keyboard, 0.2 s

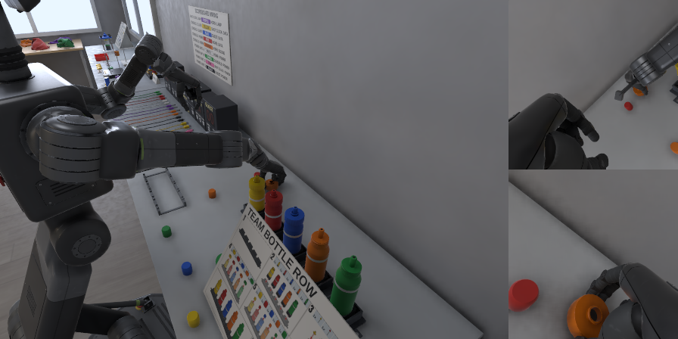R 61 709 954, 0 100 0, 88 0 47, 47, tips 15 15 124, 24 78 125, 5 78 125, -10 40 59, -21 39 53. L -227 382 977, 0 100 0, -95 0 -32, 8, tips 15 -30 125, 15 -63 126, 6 -43 75, -10 -40 66, -22 -39 59. Base. Camera 732, -1 56 83, 100 1 0

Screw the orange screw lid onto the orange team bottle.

R> r27 x15 ring 0 1 -1 little 0 1 -1
